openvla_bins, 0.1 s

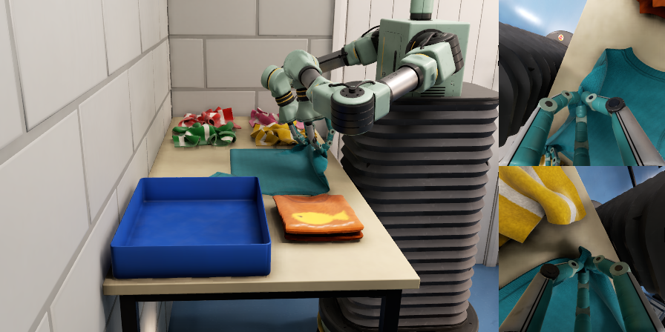R 191 -86 1740, 45 84 31, 49 7 -87, 3, tips 0 -5 146, 9 6 145, -9 8 146. L 203 -52 1442, 27 91 33, -48 42 -77, 2, tips 0 7 147, 7 -7 147, -9 -6 146. Base. Camera 506, 1 -95 -31

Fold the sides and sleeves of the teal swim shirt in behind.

126 128 128 129 130 123 77 128 128 128 128 128 128 128 128 128 123 129 129 129 129 124 84 128 128 128 128 128 128 128 128 128 128 128 128
